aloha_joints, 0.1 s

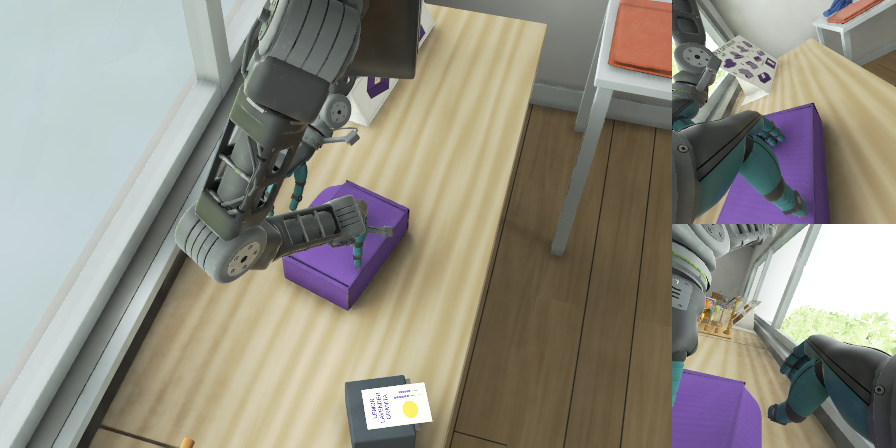R joints -5 36 -74 80 38 25 -10, 168 -26 131, 13 51 -85, 62 63 47, 50, tips 15 14 125, 21 79 126, 4 79 125, -13 80 122. L joints 27 22 -131 88 148 28 -111, 7 12 91, -6 0 -100, -5 100 0, 91, tips 15 6 124, 21 -99 125, 4 -100 125, -12 -100 121. Torso joints 714. Base. Camera -102 1045 1455, 9 -61 -78, -99 -12 -2
[0.479, 0.383, -2.280, 1.534, 2.583, 0.481, -1.943, 0.95, 0.015, 0.006, 0.124, 0.021, -0.099, 0.125, 0.004, -0.100, 0.125, -0.012, -0.100, 0.121, -0.094, 0.622, -1.293, 1.399, 0.672, 0.431, -0.168, 0.52, 0.015, 0.014, 0.125, 0.021, 0.079, 0.126, 0.004, 0.079, 0.125, -0.013, 0.080, 0.122, 0.714, 0.000, 0.000, 0.000]

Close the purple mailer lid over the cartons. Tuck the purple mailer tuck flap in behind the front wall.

[0.492, 0.353, -2.310, 1.510, 2.665, 0.496, -1.965, 0.92, 0.015, 0.006, 0.124, 0.021, -0.099, 0.125, 0.004, -0.096, 0.129, -0.013, -0.099, 0.122, -0.096, 0.623, -1.291, 1.403, 0.673, 0.430, -0.170, 0.52, 0.015, 0.015, 0.125, 0.021, 0.079, 0.126, 0.004, 0.079, 0.125, -0.013, 0.080, 0.122, 0.714, 0.000, 0.000, 0.000]
